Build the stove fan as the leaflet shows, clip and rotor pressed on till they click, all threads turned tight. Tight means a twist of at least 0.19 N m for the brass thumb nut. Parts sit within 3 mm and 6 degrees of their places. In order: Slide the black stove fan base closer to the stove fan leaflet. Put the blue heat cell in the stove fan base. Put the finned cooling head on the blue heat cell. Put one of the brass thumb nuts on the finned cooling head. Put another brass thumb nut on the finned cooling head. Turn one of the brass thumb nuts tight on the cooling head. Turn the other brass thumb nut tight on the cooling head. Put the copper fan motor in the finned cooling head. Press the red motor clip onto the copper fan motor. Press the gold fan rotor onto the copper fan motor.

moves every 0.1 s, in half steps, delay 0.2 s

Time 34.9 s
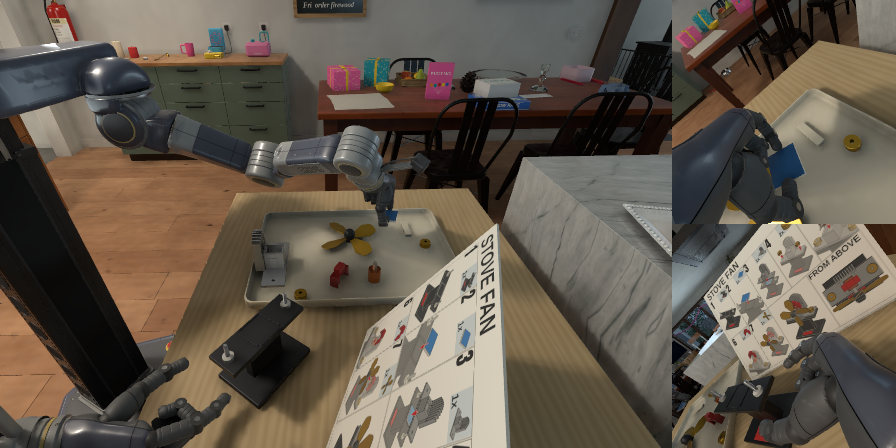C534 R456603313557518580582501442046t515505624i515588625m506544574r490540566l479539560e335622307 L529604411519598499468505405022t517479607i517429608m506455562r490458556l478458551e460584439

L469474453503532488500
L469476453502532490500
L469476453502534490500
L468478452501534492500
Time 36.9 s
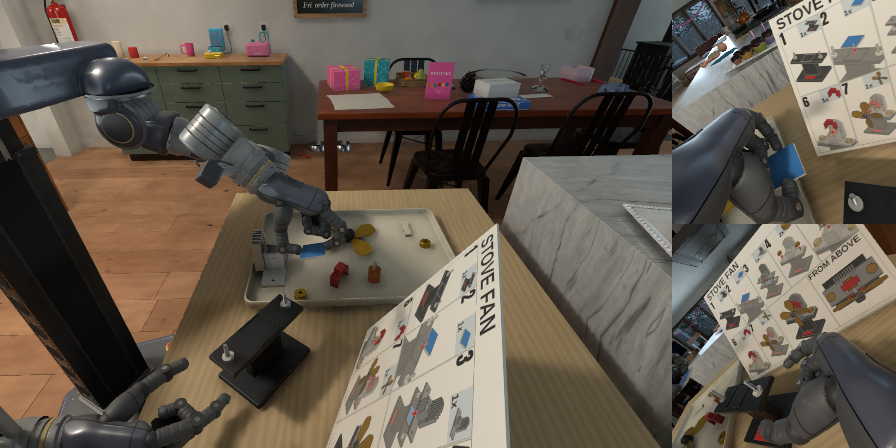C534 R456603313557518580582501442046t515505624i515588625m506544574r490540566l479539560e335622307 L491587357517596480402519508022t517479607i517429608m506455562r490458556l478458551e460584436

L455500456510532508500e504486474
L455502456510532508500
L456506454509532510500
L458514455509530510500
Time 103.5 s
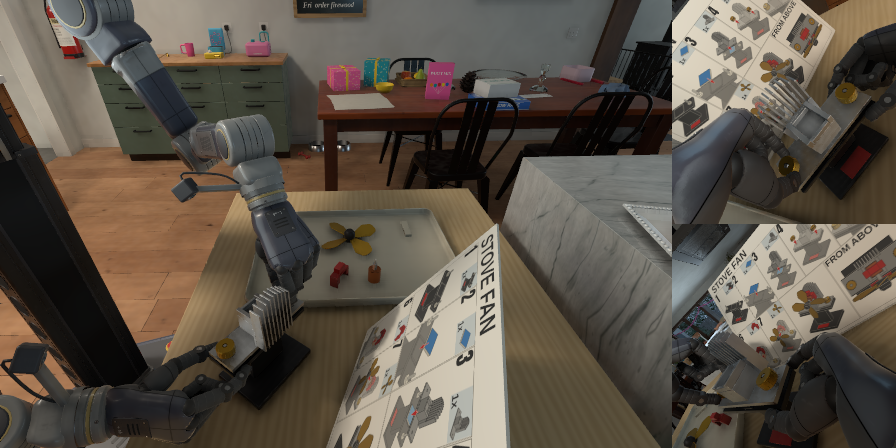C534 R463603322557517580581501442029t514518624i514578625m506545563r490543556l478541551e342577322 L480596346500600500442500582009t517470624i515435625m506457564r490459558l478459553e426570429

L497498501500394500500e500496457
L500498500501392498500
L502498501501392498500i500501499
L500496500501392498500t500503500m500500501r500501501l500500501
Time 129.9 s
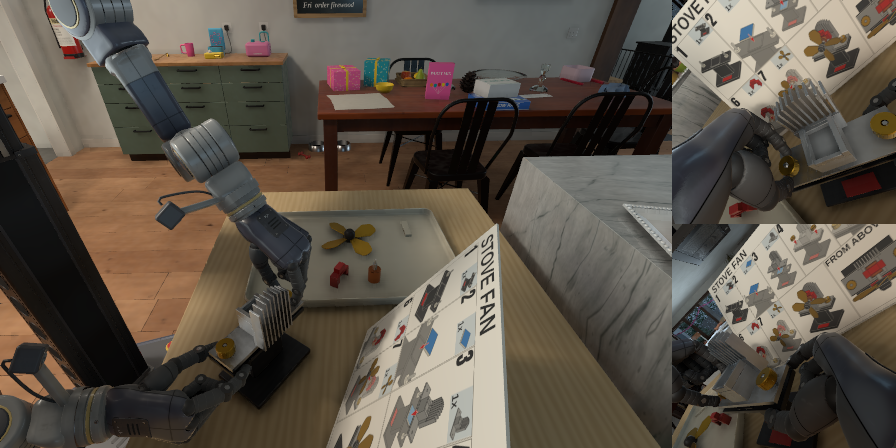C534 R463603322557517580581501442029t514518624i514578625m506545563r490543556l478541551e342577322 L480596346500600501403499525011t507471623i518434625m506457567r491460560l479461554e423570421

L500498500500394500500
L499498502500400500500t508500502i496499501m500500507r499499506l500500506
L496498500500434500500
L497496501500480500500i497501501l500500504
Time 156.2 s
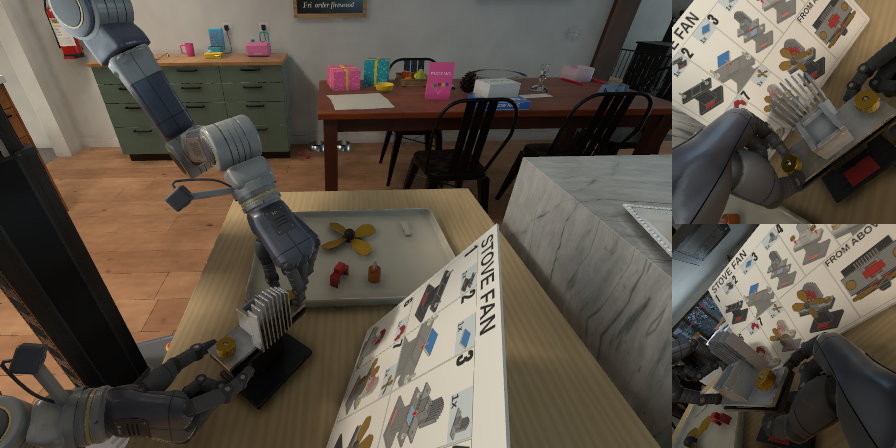C534 R463603322557517580581501442043t514507624i514587625m506544566r490541558l478540553e342577322 L481596346501600500429501570018t520474624i515427625m507456566r490458558l478459552e424571428

Rt500501500i500499500m500500505l501500503 Lt497501500i500503500m500500505r500500504
R490496492t500501500i500499500r500500504l501500502 L497484501499502502500t498500500r500500502l500500503
R475494477 L494462500498504504500r500500502
R465486469494498504500r500500502l500500502 L496456505493502508500l500500502
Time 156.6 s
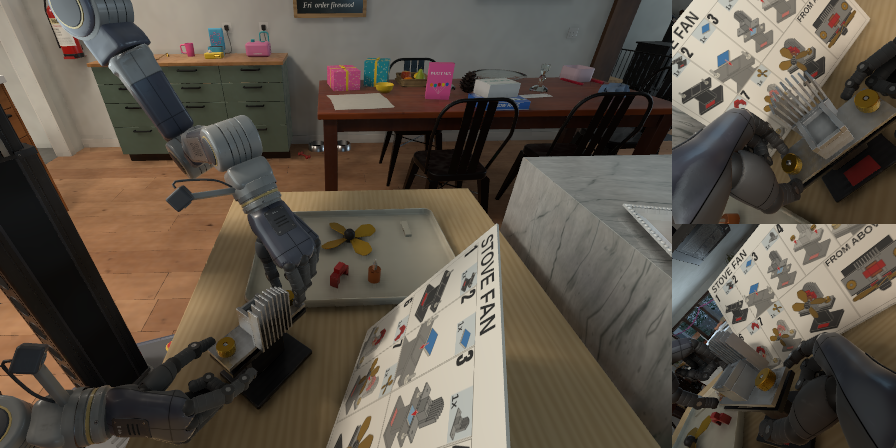C534 R463603322557518580582501442045t515506624i515588625m506543573r490540563l479539557e342577322 L481596346501600500429500570019t516477624i515429625m507457573r490459564l479460557e424571428

R462476467485498509500 L499464513485500516500t500502500i500499500
R469470476478498513500 L505478519478498521500t500510500i500490500r500501501
R482468491474496515500e480494485 L506490522475498524500t500517500i500483500
R490468498472496517500e482492471 L507502525472500525500
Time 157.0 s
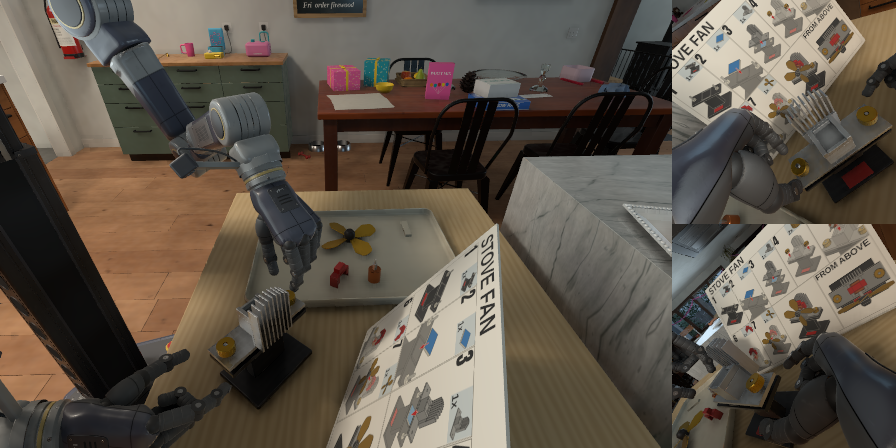C534 R455600314555526579582500443044t515506624i515587625m506543574r490540566l479539559e338577324 L481588347492599492430500571021t515478624i515428625m507457574r490459565l478461559e426570428

R491468501471496518500 L508506523472500525500
R491468501472498517500 L506504522474498526500
R491468501472498517500 L504504521474498526500
R491470501474498515500 L504506521475500524500
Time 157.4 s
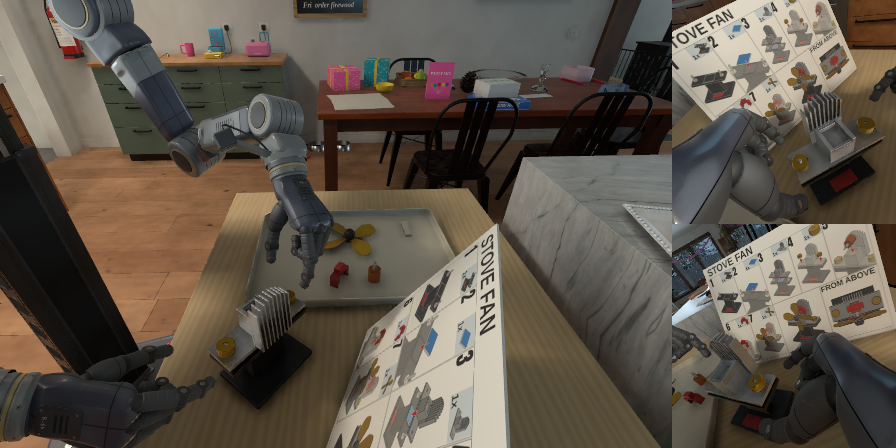C534 R453593313548552571584498445044t515506624i515587625m506543574r490540566l479539559e333575319 L482588352471591469429501570045t515494624i515412625m507457574r490460566l478461559e423572432

R492474503477498514500 L504504521475500524500
R495480502482498512500 L504504521473498524500
R496484500486498507500 L504506521473498524500
R496490500491498505500 L504508521474500526500
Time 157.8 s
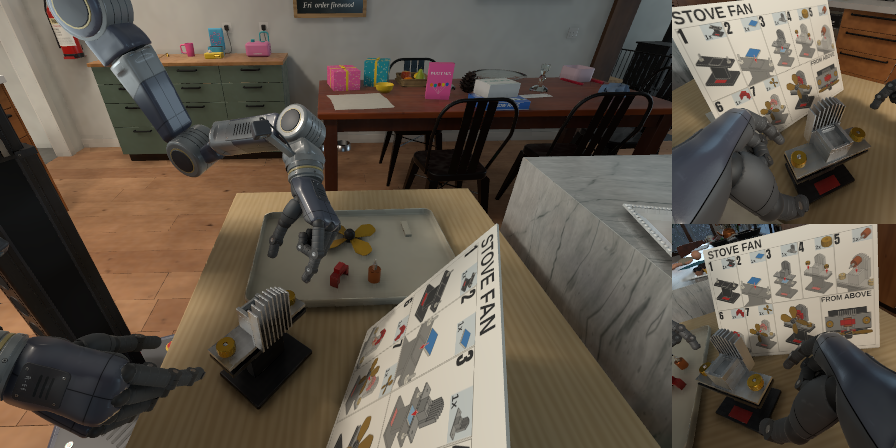C534 R451589313541568561584498446044t515506624i515587625m506543574r490540566l479539559e333574314 L482588355457578454428501570045t515495624i515412625m507457574r490460566l478461559e422572433

L504508521474500526500
L508508518475498524500
L509514515475500524500
L517524507475500524500
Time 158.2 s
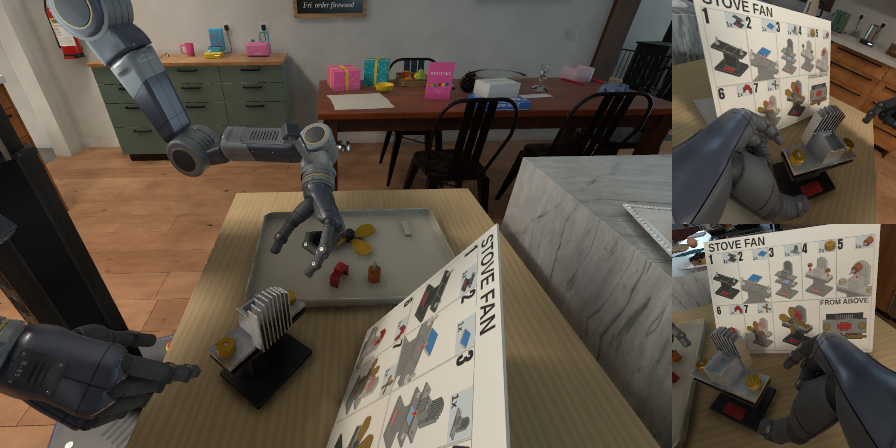C534 R451587313538572558585498447044t515506624i515587625m506543574r490540566l479539559e334572310 L484590359443554438427501569045t515495624i515412625m507457574r490460566l478461559e422573434

L524536499474498526500
L527540492478498523500
L525540486482500518500
L518538483486500514500
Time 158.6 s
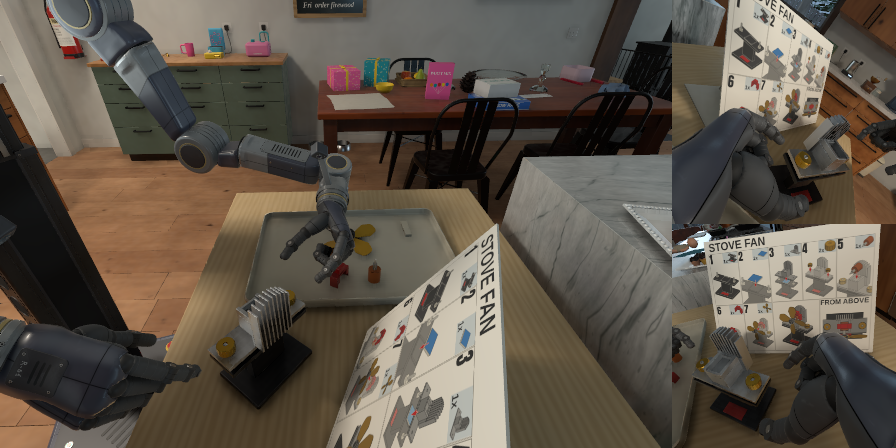C534 R451588313538572558585498447044t515506624i515587625m506543574r490540566l479539559e334572310 L488595360436532430427500568045t515495624i515412625m507457574r490460566l478461559e427570432

L505532478490498509500
L494524478495498507500
R497498503 L492512488
L496502498500500500500
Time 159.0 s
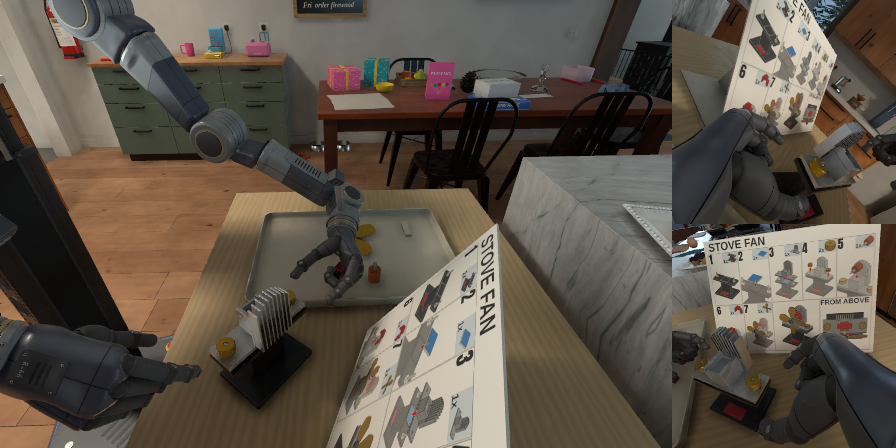C534 R451588313538572558585498447044t515506624i515587625m506543574r490540566l479539559e334572311 L491603354433517428426500568045t515495624i515412625m507457574r490460566l478461559e440560425

hold
hold
L497498501
hold
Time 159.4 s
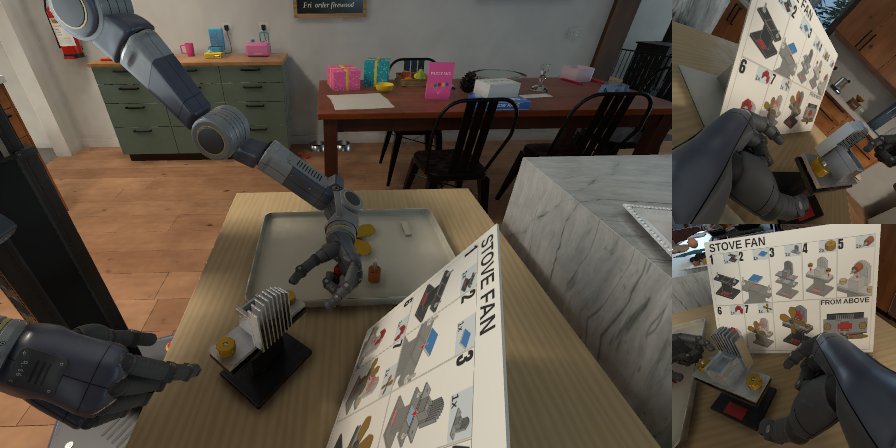C534 R451588313538572558585498447044t515506624i515587625m506543574r490540566l479539559e334572311 L491603354433517428426500568045t515495624i515412625m507457574r490460566l478461559e441559425

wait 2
Ri500501500m500500501
R499500502t500497501i502504501m499501509
Rt500491501i504511501m498506528
Rt500485499i506514499m499532545
R497498501t500486498i507513498m498555540
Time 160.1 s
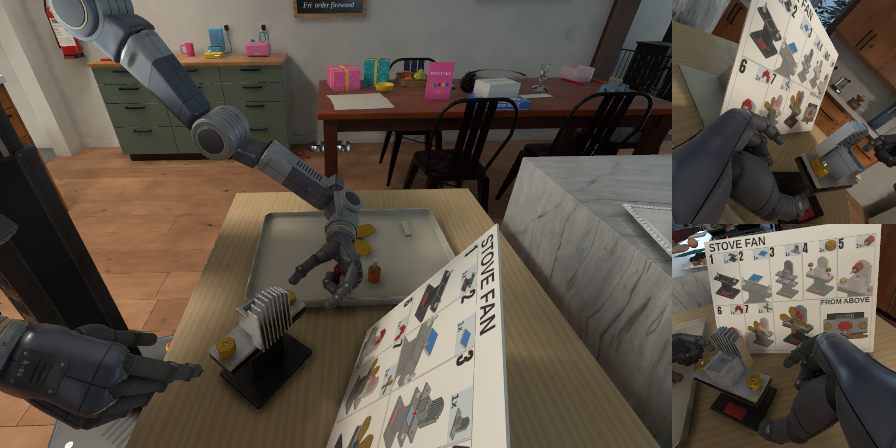C534 R451588313538572558585498447048t515504625i516591626m506543580r490540566l479539559e334572311 L491603354433517428426500568045t515495624i515412625m507457574r490460566l478461559e441559425

Rt500491498m501554521
Rm503531504
Rm502514500
Rm501505500
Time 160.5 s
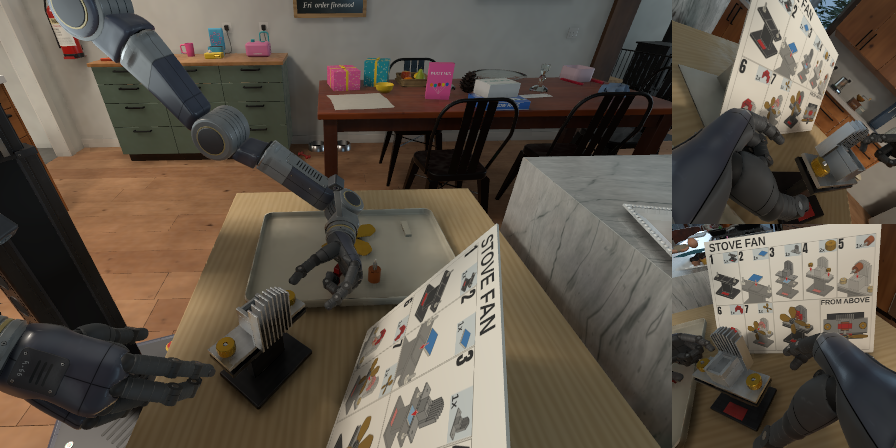C534 R451588313538572558585498447096t515489623i523606624m505598626r490540566l479539559e334572311 L491603354433517428426500568045t515495624i515412625m507457574r490460566l478461559e441559425

R499498502t500506501i500490501m501492500 L494498500
R500498504495500502500t500511501i500485501m500489499 L486500497500496500500
R504496506489500506500t500513501i500486501m500489500 L478502491500492500500
R507494509486500507500t500513500i500488500m500488500e517488470 L469502485500490500500
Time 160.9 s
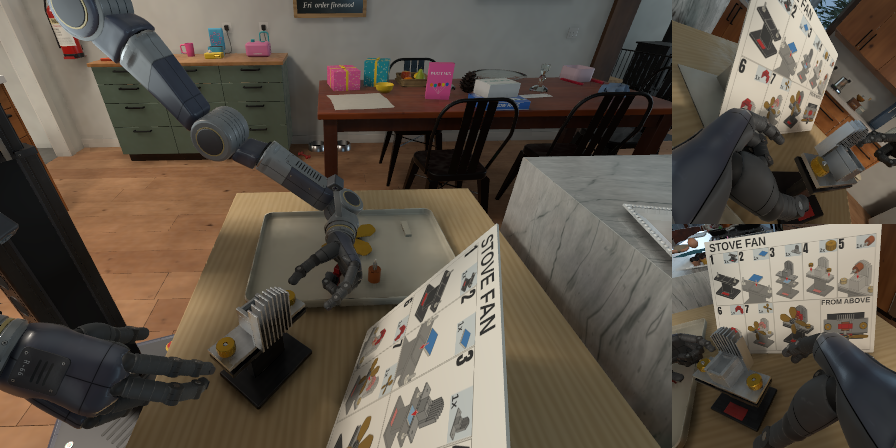C534 R451588313537573557585498447088t515494624i524596625m506598625r490540566l479539559e335572310 L490603353434518427426500567045t515495624i515412625m507457574r490460566l478461559e438562425

R508492512484498508500t500512500i500488500m500488500e522486468 L468500483500492500500
R508494512483498510500t500513500i500489500m500488500 L470500479499494502500
R510494513482498512500t500512500i500489500m500488500 L476498479499496502500t500494500i500505500
R510494513480498511500t500511500i500490500m500488500 L483498484500498500500
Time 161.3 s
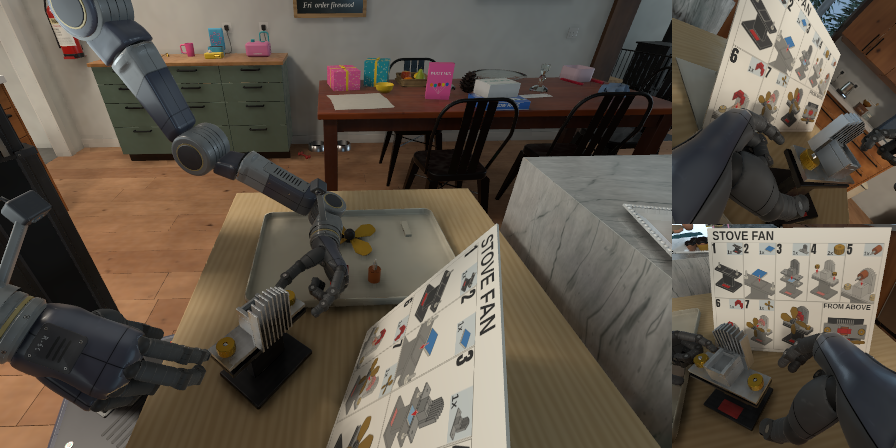C534 R453587315532581550586498448061t515508624i524582626m506585625r490540566l479539559e337571306 L484604350438518423422500563045t515495624i515412625m507457574r490460566l478461559e428569426

R511492511481498510500t500509500i500494500m500495500 L489498489i500505500
R510494513483498510500t500502500i500496500m500495500 Lt500495500i500505500
R509494515482498512500t500503500 Li500505500
R510494513480500511500t500504499i500496499m500497499 Li500505500
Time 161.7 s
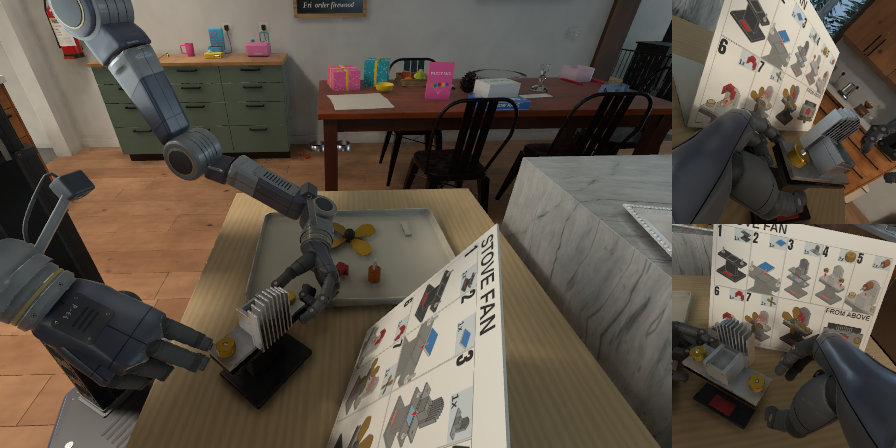C534 R455586317523590537587498450037t515521624i524572626m506573625r490540566l479539559e347567299 L481604346439517422421500562036t515488624i515418625m507457574r490460566l478461559e423571426

R510494513480498511500t500501500i500500499m500499500 Lt500497500i500499500
R510494513483498510500t500501500i500501500 Lt500496500i500499500
R510494513483498510500
R510496513480498511500e548472483 Lt500499500i500503500
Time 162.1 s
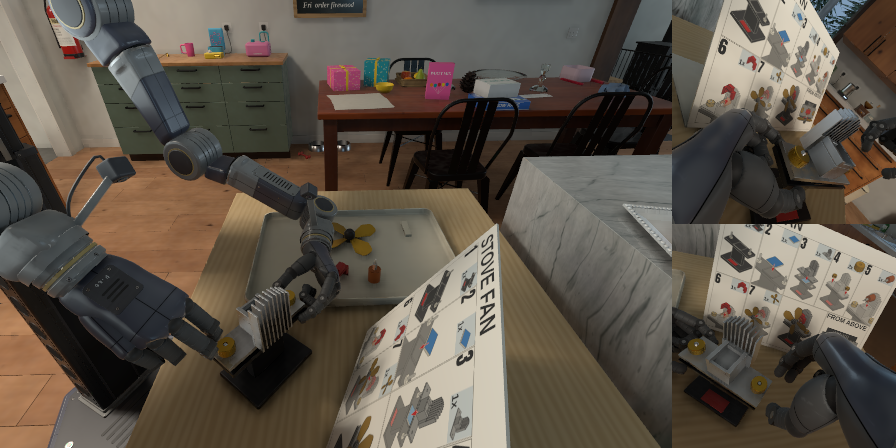C534 R458585319514596523587499451033t515523624i524570625m506571625r490540566l479539559e356562295 L481604346439517422421500562032t515484624i515419625m507457574r490460566l478461559e423571426

R510496513480498511500e551472486 Lt501486498i502516498m500500498r500500498l501500499
R511500515481498510500e550476494 Lt502473494i503529494m500500497r500500497l501500497
R513508516483500510500 Lt503467491i504534491m500500497r500500497
R513518516485500509500 Lm500500497r500500497l500500497
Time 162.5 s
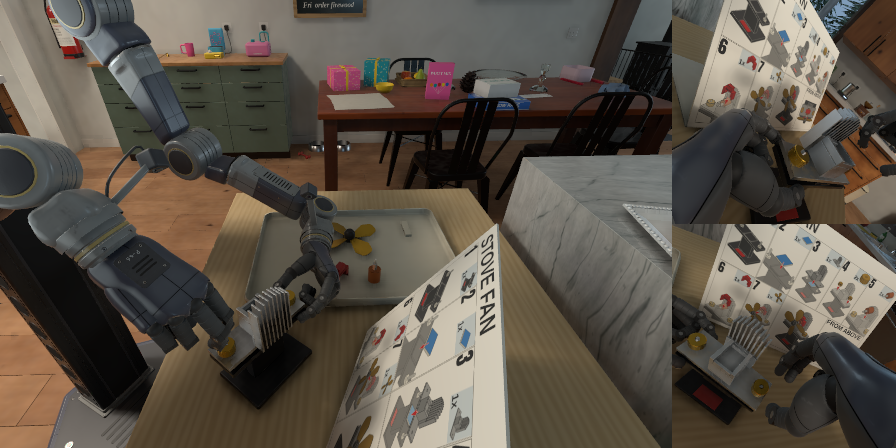C534 R460585321506599509588499453033t515523624i524571625m506571625r490540566l479539559e367557292 L481604346439517422421500562028t515482624i515421625m507457572r490460564l479460558e423571426

R511524515489498506500 Lt503465489i504534490m500500497r500500497
R508524512 L497498501m500500497r500500497l500500498
R503520508497500501500 Lm500500497r500500497l501499498
hold
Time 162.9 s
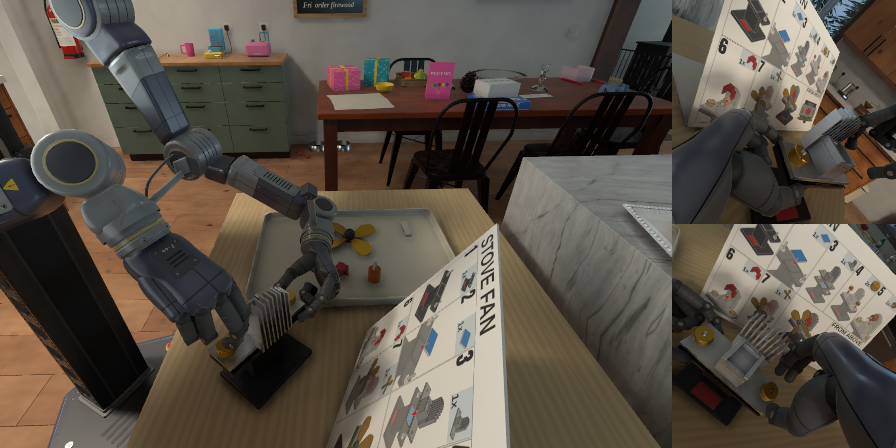C534 R463589324500600500589500453033t515523624i524571625m506571625r490540566l479539559e373555294 L481604347439517422421499562027t515481624i516421625m507457569r490460561l479460555e423571426

R499502502 Li503535490m500500497r500499497l500499498
hold
hold
R497504497500494500500 Lm500499498r500499499l500499498
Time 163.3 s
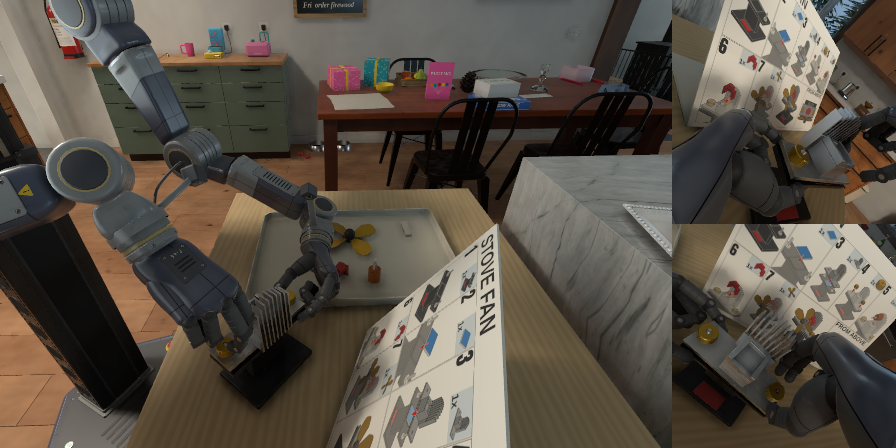C534 R463591324500600500588500453033t515523624i523571625m506571625r490540566l479539559e374556295 L481604347439517422421499562027t515481624i516421625m507457565r490460558l479459552e423571426

R498510495500490500500
R498514495500490500500
R498516495500490500500 Lm500499499r499498499
R497516497
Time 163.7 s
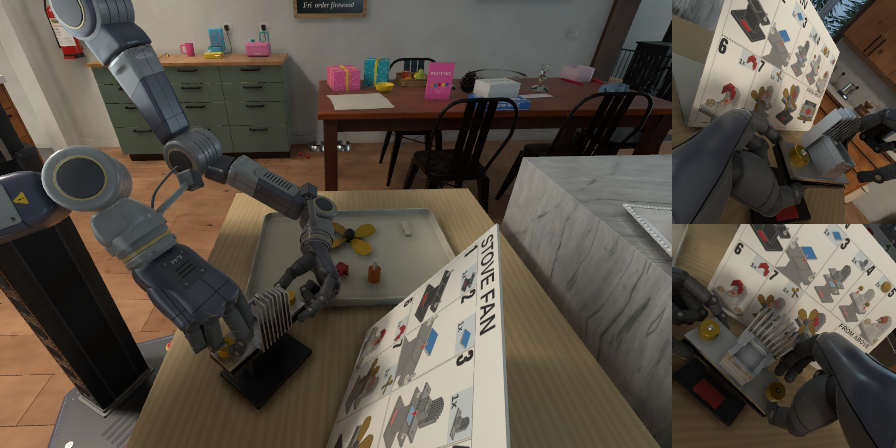C534 R463594323500600500591500458033t515523624i524571625m506571625r490540566l479539559e372556294 L481604347439517422421500562028t515481624i516421625m507456563r490459557l478458551e423571426

R498512499502498501500
L497498501
hold
hold
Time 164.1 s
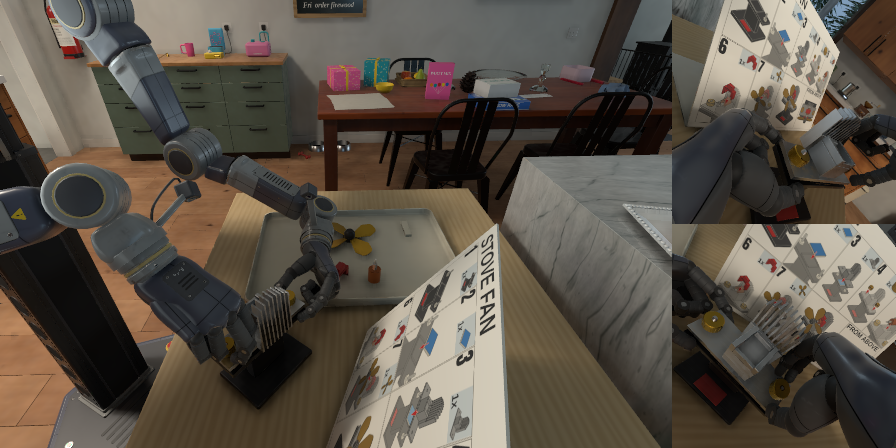C534 R463596323500600501592501461033t515523624i524571625m506571625r490540566l479539559e370557294 L481604347439517422421500562028t515481624i516421625m507455563r490457556l478458551e423571426

Rt500505500i500495500m500495500
hold
Ri500495500m500495500
Rt500504500i500495500m500495500
Rt500504500i500495500m500495500
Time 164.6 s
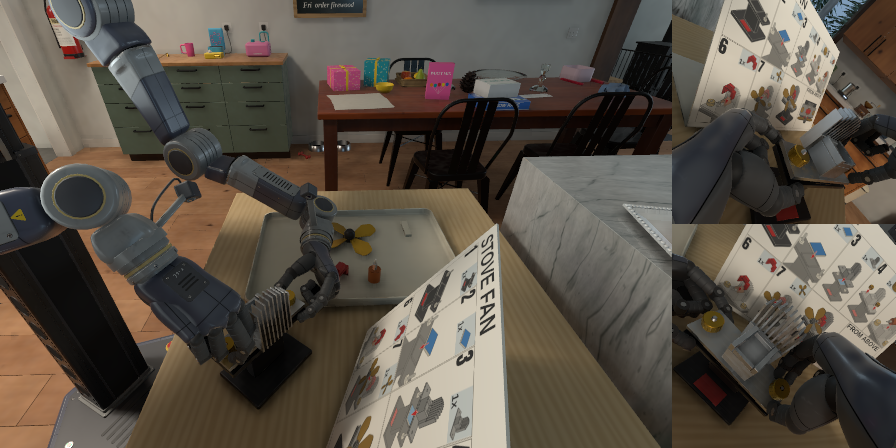C534 R463596323500600501592501461024t515527624i524566625m506566625r490540566l479539559e370557294 L481604347439517422421500562028t515481624i516421625m507455563r490457556l478458551e423571426

Rt500504500m500499500
Rt500503499i500498499m500498499
Rt501513496i499493498m500493497r500500498l500501498
Rt502521492i498489496m499488495r500500497l501500497
Rt501516494i498491497m499490496l501501497 Lt504466489
Rr500500497l501501498
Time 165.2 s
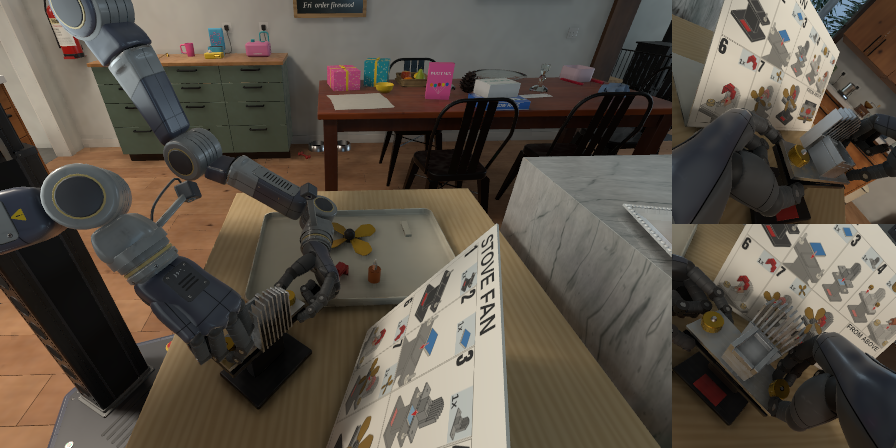C534 R463596323500600501592501461017t515531624i524563625m506564625r490540565l479539559e370557294 L481604347439517422421500562028t515481624i516421625m507455563r490457556l478458551e423571426

Rt501516495i499491497r500500497l500500498
R497498501500524500500t501517494i499490497l500500498e518498509
R497498501500566500500t502519494m500490496r500500497l500500498
R499498502500594500500t502520493i498489496m500490496l500501498e569502554
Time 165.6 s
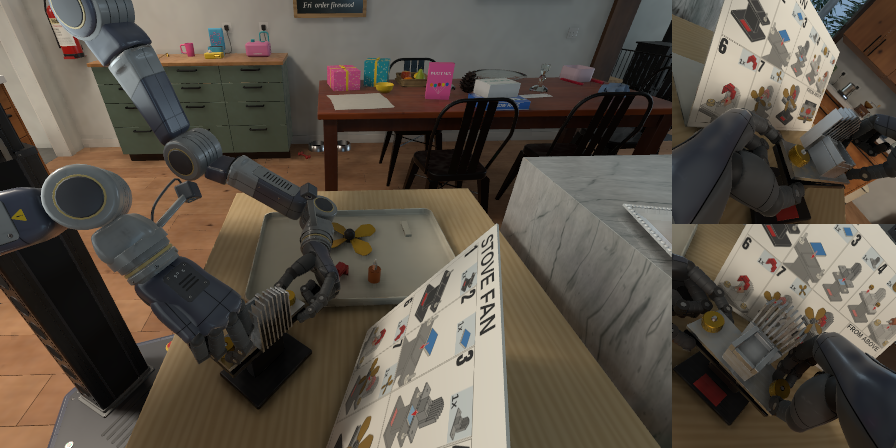C534 R463596323500600501591501459015t515532623i524562625m505562625r490540561l479540555e370557294 L481604347439517422421500562028t516481624i516421625m507455563r490457556l478458551e423571426

R499498502498604499500r500501497l500501498
R499498502497604501500t503521492i497488496m500489495l500501498
R500498500500604500500e581472567
R500498500500604500500t504520493m500490496r499501499l500501499
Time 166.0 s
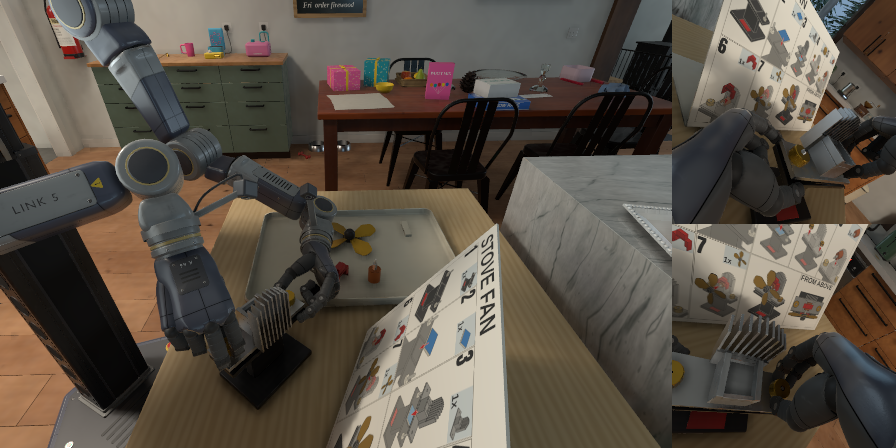C534 R463596323500600500533500406014t514533623i524561625m505562625r490541558l478541552e387557309 L481604346439517423421500562028t516481624i516421625m507455563r490457556l478458551e423571426

R500498500500604500500
R497498501500582500500t502510497i499495498m500495498
R497498503500542500500t500500499i501500500m500499500r501499500l500499500
R497498501500490500500t500498500i500501500m500501500
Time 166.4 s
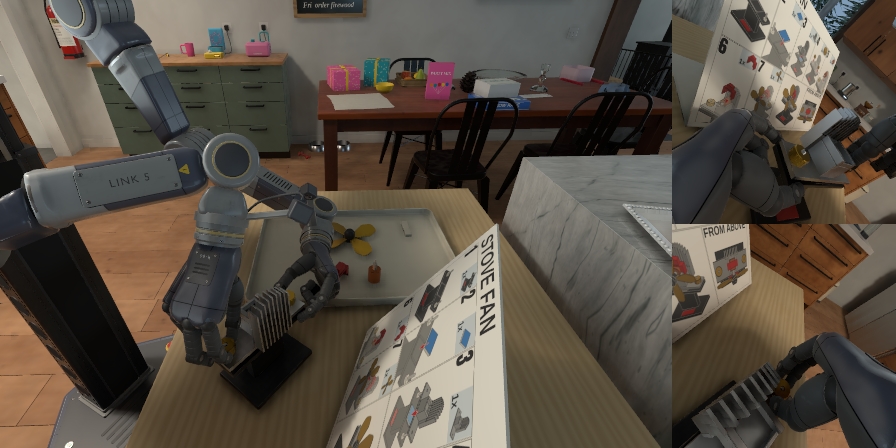C534 R464596323500600500461500408014t514532624i524561625m505562625r490542557l478542551e401549323 L481604347439517422421500562028t516481624i516421625m507455563r490457556l478458551e423571426

R496498498500438500500t500497500i500502500m500503500e466522456
R496498498500404500500t500497500i499503500
R496500498500394500500
R494500498500396500500m500501500e426526431
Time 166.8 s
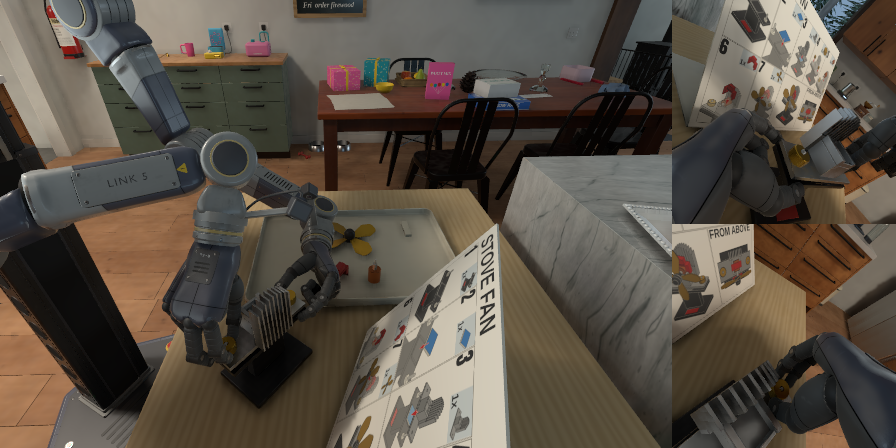C534 R464596323500600500496500400021t514529624i524564625m505565625r491541557l478541551e395553316 L481604347439517422421500562028t516481624i516421625m507455563r490457556l478458551e423571426

R494500500501396498500i500501500m501501500r499500503l501499503
R496500500501396498500t500499501i500501500m501502500r500499504e422512436
R496500500500396500500i500501500r499500506
R496498498500418500500t501503501i500495500m501495500r500500507l500499506
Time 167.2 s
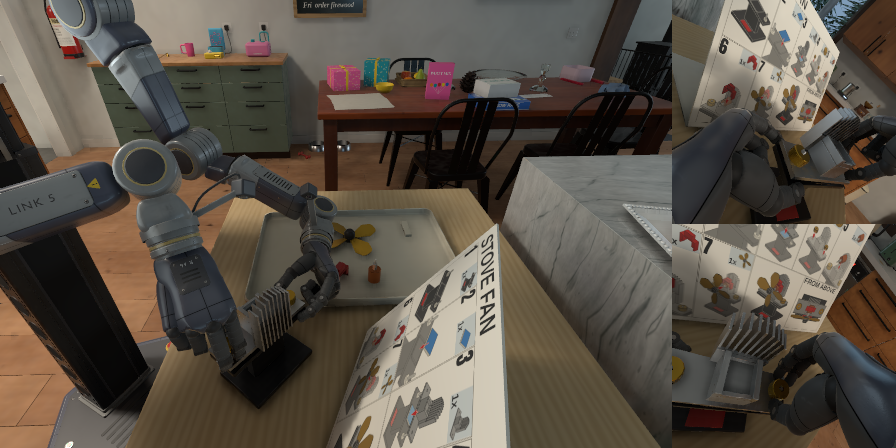C534 R463596323500600501570501428023t514528624i524566625m506566625r490540559l479540554e378558301 L481604347439517422421500562028t516481624i516421625m507455563r490457556l478458551e423571426

R498498499501458498500t501505500i500495500m500495500e474492474
R499498502500510500500i500499500m500495500
R499500502500562500500t501508498i499497499m500498499r500500499
R499500502500594500500t502515495i499493497m500495497r500500497l501501498e566502555
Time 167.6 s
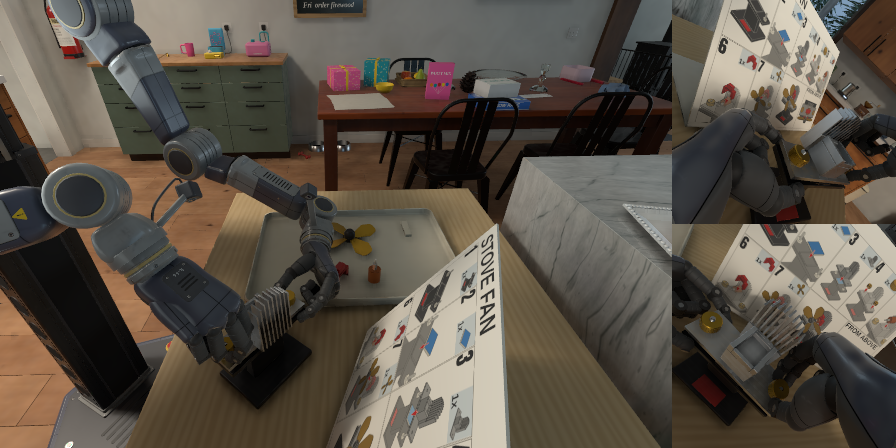C534 R463596323500600500591500458018t515530625i524564626m506563625r490540566l478539559e370557295 L481604346439517423421500562028t516481624i516421625m507455563r490457556l478458551e423571426

R499500502500606500500t503521493i499490497m499492496
R501498503500608500500t504521492i498489496m499491495r500500497l501501497
R500498500500606500500t505524490i498488496m499490495r500500497l500500498e582474568
R500496500498606499500r500500497l500500498
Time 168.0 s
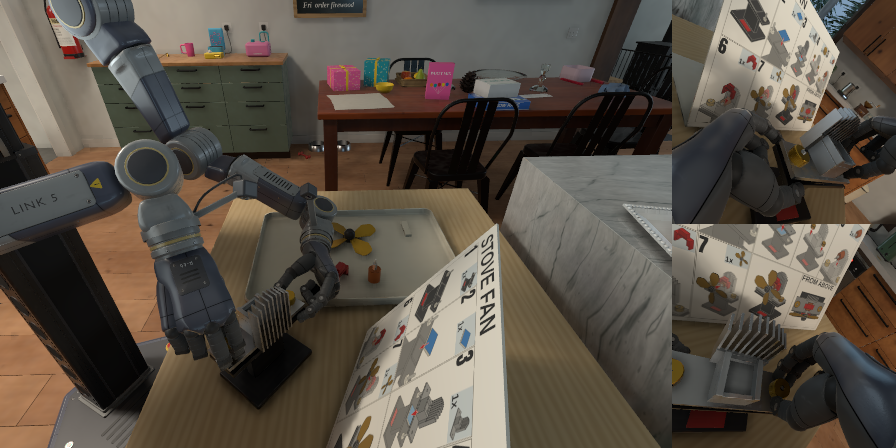C534 R463597323500600501533501406015t513533624i524563625m506562624r490540563l479540557e387557309 L481604347439517422421500562028t516481624i516421625m507455563r490457556l478458551e423571426

R500496500497606501500t506527489i498485495m500488495r500500497l500500498
R497496501499584502500t503514496i499492498m500494498r500500499l500500499
R495496502500544500500t500499500i499500500m500499500r500500502l500500501
R496496500500492500500t500498500i499501500m500501500r500500502
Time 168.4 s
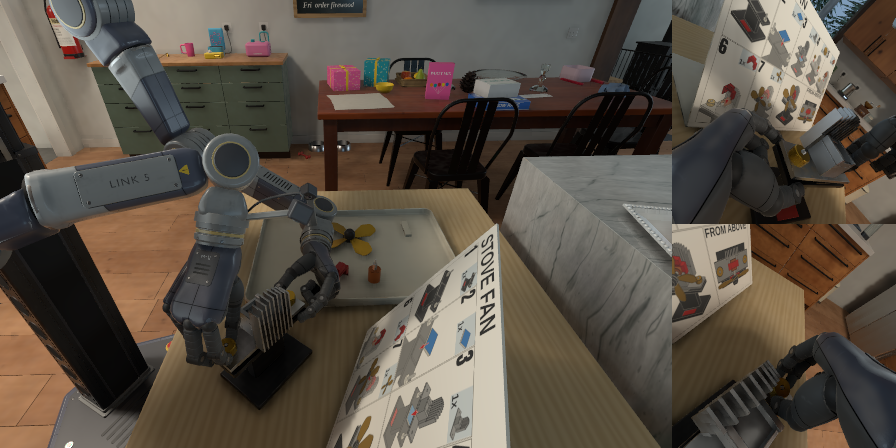C534 R464597323500600500461500408014t513533623i524563625m506562624r491540560l479540555e401550323 L481604347439517422421500561028t516481624i516421625m507455563r490457556l478458551e423571426

R496498498500436500500t500497500i499503500m500503500e468522457
R496498498500404500500
R494500500500396500500
R496500500500396500500i500499500e428526432
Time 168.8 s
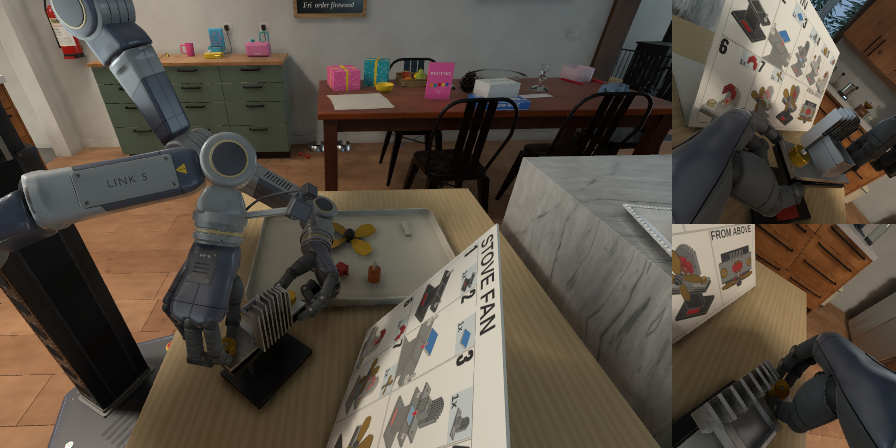C534 R464596323500600500497500400021t513530624i523566625m506565625r491540562l479540556e395554316 L481604347439517422421500562028t516481624i516421625m507455563r490457556l478458551e423571426

R496498500500396500500m500499500
R496498498500398500500t501499500i501500500m500501500r500500502l500500502e422512438
R496500498500398500500t501498500
R496500500501420498500i500501500e445496456
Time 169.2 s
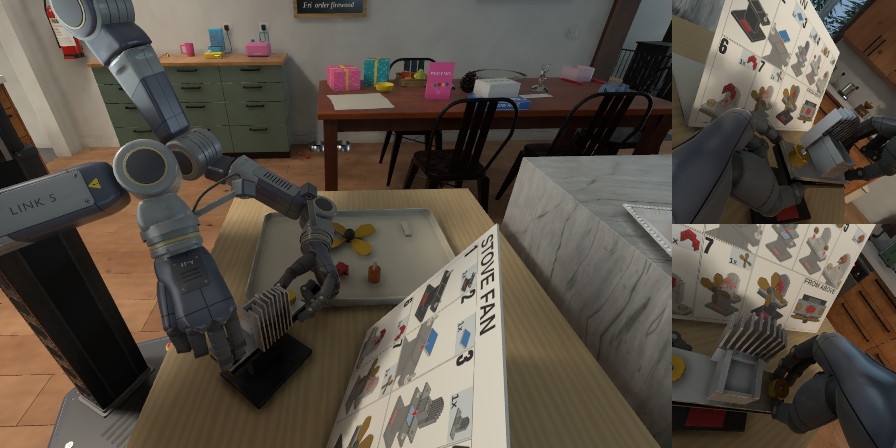C534 R463596323500600500562500422021t513529624i523566625m506565625r491540562l479540556e382558305 L481604347439517422421500562028t516481624i516421625m507455563r490457556l478458551e423571426

R497498501501462498500r500500502
Rl500500501
Rt501499501m501501501
Rl500499501
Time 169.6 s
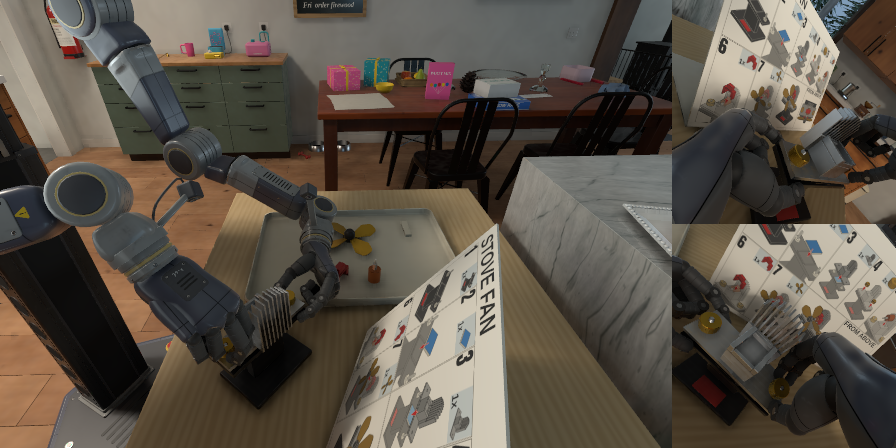C534 R463596323500600500591500458024t514527624i523566625m506566625r491540564l478540558e371558295 L481604347439517422421500562028t516481624i516421625m507455563r490457556l478458551e423571426

R498498499500498500500t501504500i500495500m500496500r499500501
R498498499500494500500t500506500m500495500
R498498499500518500500t500503500i500498500m500498500r500500501l501500501
R497500501500564500500t501511497i499495498m500496498r500500499l501500500
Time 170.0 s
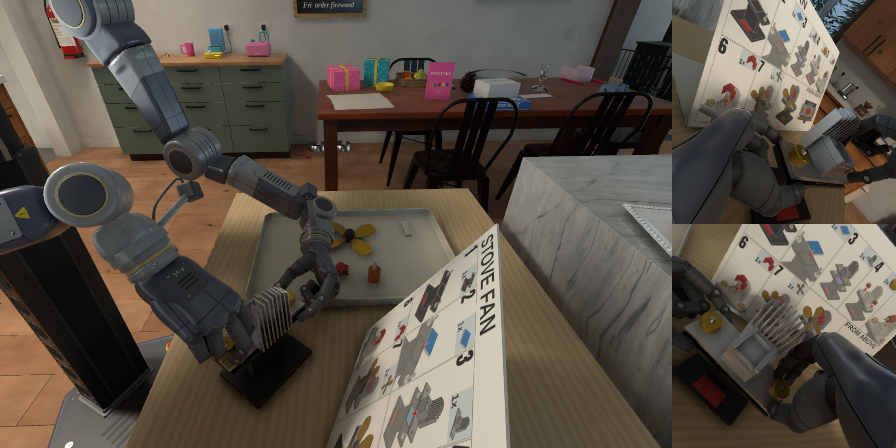C534 R463596323500600500592500460019t515530624i524564626m506564625r490540566l478539559e370558295 L481604347439517422421500562028t516481624i516421625m507455563r490457556l478458551e423571426

R499500502500594500500t503525491i498489496m499490495r500500497l501500498e569502554
R501498503500604500500t505531486i498485494m499486493
R502498501500606500500t505528488r500500497l501500497e584480564
R500498500500606500500t505528488i498484494m500486494r500500497
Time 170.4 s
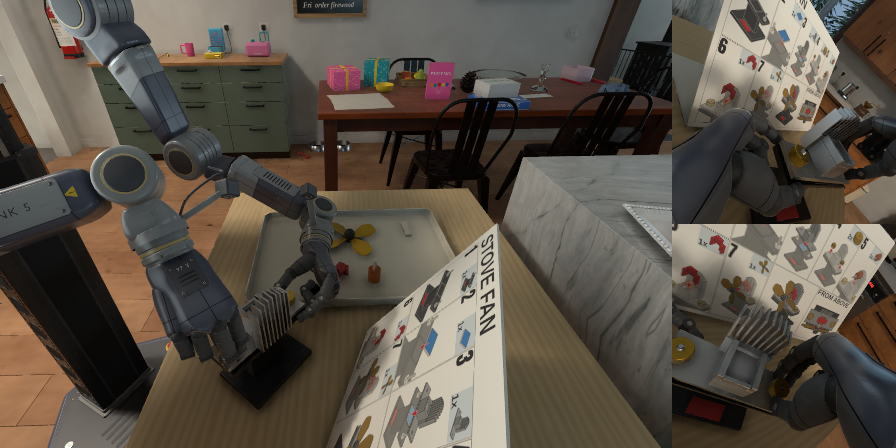C534 R463596323500600501552501414015t514533624i523563625m506562624r490540564l479539558e382558305 L481604347439517422421500562028t516481624i516421625m507455563r490457556l478458551e423571426

R500496500498606499500m500487495l501500497
R499496502497604501500t505527489i498485495m500488495r500500497
R497496501500582500500t502514496i499493498m500494498r500500499l500500499
R497498501500544500500t500500499i499500500m499500500r500500501l500500501
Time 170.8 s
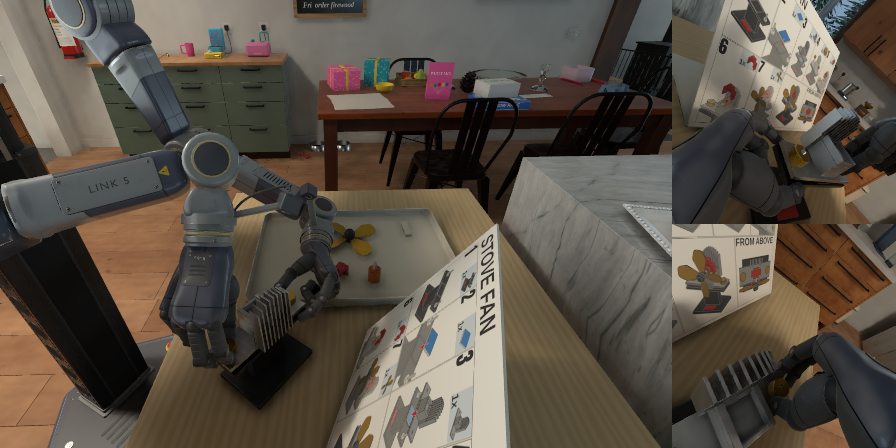C534 R463597323500600500483500401014t514533624i524563625m506562624r490540561l479539555e395554317 L481604347439517422421500561028t516481624i516421625m507455563r490457556l478458551e423571426

R496498498500492500500t500499500i499501500m499501500e500496489
R496498498500436500500t500498500i500503500m500502499
R496498498500404500500t500498500i500503500m500503499l500500501
R496498500500396500500
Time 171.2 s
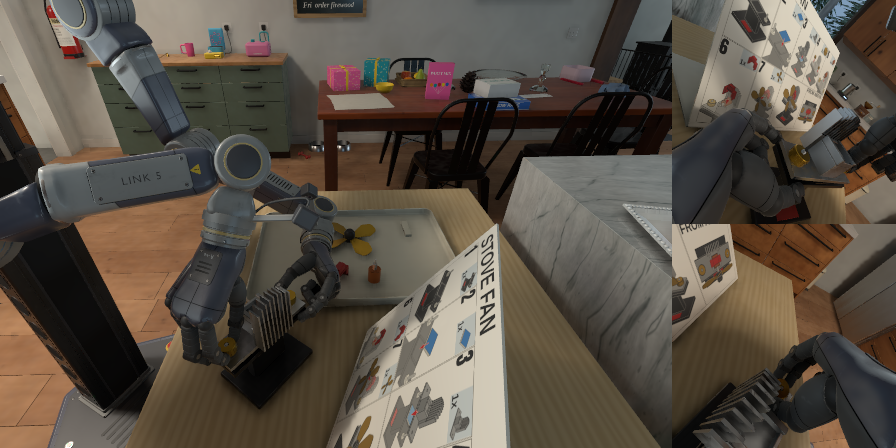C534 R464596323500600500477500403019t514530624i524565625m506563625r490539562l479539555e398552320 L481604347439517422421500562028t516481624i516421625m507455563r490457556l478458551e423571426

R496498500500396500500i500500499e428526432 Lt505466489
R496500500500396500500i500499500m500499500
R496500500500396500500t500499500m500500501r500500501l501500501e422512436
R496498500500396500500r500500502l500500502
